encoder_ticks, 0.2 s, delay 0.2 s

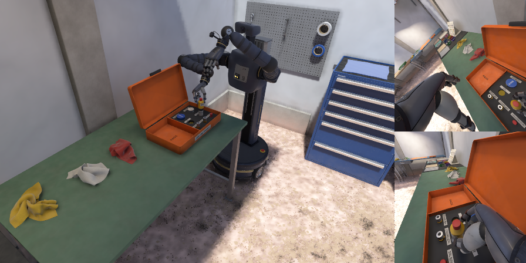R joints 92 31 -89 116 43 -76 130, 559 9 947, 27 57 -77, 90 -43 -1, 20, tips 15 23 124, 15 70 125, 6 45 62, -10 43 56, -22 41 51. L joints 123 24 -79 69 83 -98 44, 597 128 1217, 0 0 -100, -100 0 0, 96, tips 15 12 123, 21 -106 124, 4 -106 125, -13 -107 122, -28 -104 102. Torso joints 567. Base. Camera 1666 1096 1803, -57 -58 -58, -71 70 1
3099,2397,1040,3369,2542,1185,3532,20,15,23,124,15,70,125,6,45,62,-10,43,56,-22,41,51,3447,2322,1152,2828,2993,937,2546,96,15,12,123,21,-106,124,4,-106,125,-13,-107,122,-28,-104,102,567,0,0,2048

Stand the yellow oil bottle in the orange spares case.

3103,2279,1021,3219,2512,1076,3636,4,16,40,120,17,52,120,6,45,62,-10,44,55,-22,41,50,3447,2322,1152,2828,2993,937,2545,96,15,12,123,21,-106,124,4,-106,125,-13,-107,122,-28,-104,102,567,0,0,2048
